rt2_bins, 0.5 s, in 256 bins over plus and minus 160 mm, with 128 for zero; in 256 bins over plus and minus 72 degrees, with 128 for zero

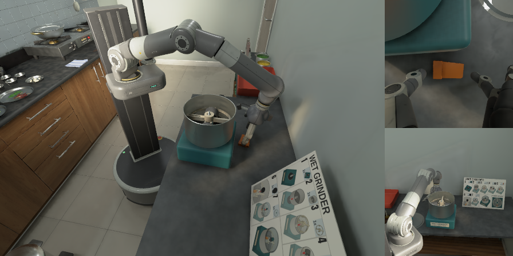R 585 404 59, -16 -14 -98, -62 78 -1, 104, tips 0 -65 176, 30 125 156, 0 62 178, -30 123 158. Base. Camera 1068 -176 727, -66 36 -66, 50 86 -3

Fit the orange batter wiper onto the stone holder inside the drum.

0 127 128 112 128 129 128 81 128 128 128 128 128 128 128 128 128 128 128 128 128 128 128
